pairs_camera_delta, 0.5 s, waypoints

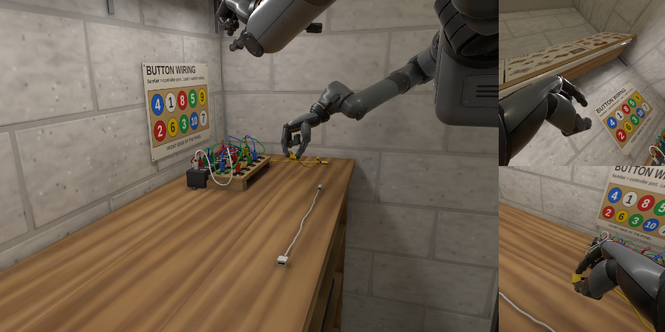R 127 -36 1030, -16 98 -14, -97 -12 22, 4, tips 15 33 123, 25 61 125, 6 45 63, -14 42 56. L -39 -280 766, -45 38 81, 34 91 -24, 12, tips 17 -27 123, 25 -66 125, 6 -43 74, -13 -40 66. Base. Camera 1226, -2 -96 -27

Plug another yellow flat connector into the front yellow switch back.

R: position x=-26 y=-31 z=+31 rotation rx=+25.2 ry=-22.1 rz=-1.8 grip=-4 thumb thumb_x=+2 thumb_y=+10 thumb_z=-2 index index_x=-1 index_y=-11 index_z=-4 ring ring_x=+0 ring_y=+0 ring_z=+0 | L: position x=+0 y=+0 z=+0 grip=+1 thumb thumb_x=-1 thumb_y=+0 thumb_z=+0 index index_x=+0 index_y=+0 index_z=+0 middle middle_x=+0 middle_y=+0 middle_z=+0 ring ring_x=+0 ring_y=+0 ring_z=+0 | base forward=+0 left=+0 turn_left=+0.0
